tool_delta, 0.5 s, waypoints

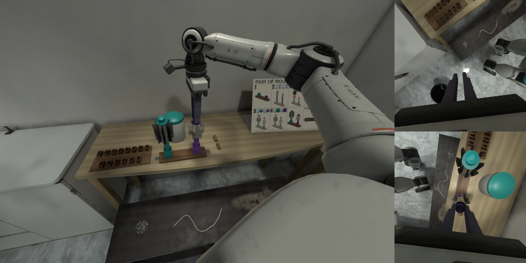R -5 308 452, 0 100 0, -23 0 97, 26. L -434 258 62, 3 100 9, 95 0 -32, 15. Base. Head -35 40. Camera 525, 0 64 77, 100 0 0

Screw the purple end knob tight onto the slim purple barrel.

R500500501500500546490 B500500500
